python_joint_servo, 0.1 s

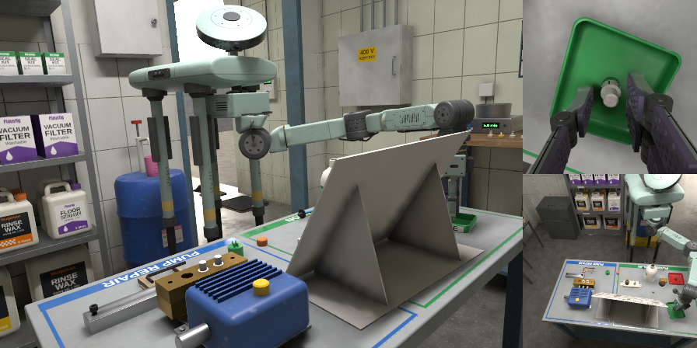R joints -33 97 87 66 85 96 130, 864 0 46, 0 0 -100, -30 95 0, 30. Torso joints 588. Base. Camera 1055 -1036 361, -60 77 -20, 79 61 -6
arm.servo_j([-0.580, 1.692, 1.511, 1.149, 1.484, 1.670, 2.263])
arm.gripper.move(0.030)
torso.move(0.588)
base.move(0.000, 0.000, 0.000)

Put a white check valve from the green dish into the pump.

arm.gripper.move(0.000)
